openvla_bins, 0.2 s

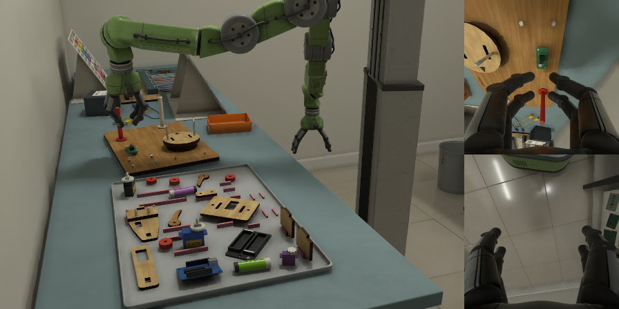R 335 -26 2020, 3 93 36, -100 6 -5, 126, tips 18 -74 147, 18 74 147, -18 74 147, -18 -74 147. L -299 -101 1349, -4 82 57, -92 19 -34, 22, tips 18 19 147, 18 -19 146, -18 -20 146, -18 19 146. Base. Camera 1314, -3 -93 -36

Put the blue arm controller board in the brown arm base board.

128 129 130 127 128 128 255 128 128 128 128 128 128 128 128 128 128 128 128 127 127 130 127 128 128 46 128 128 128 128 128 128 128 128 128 128 128 128 123 141 128
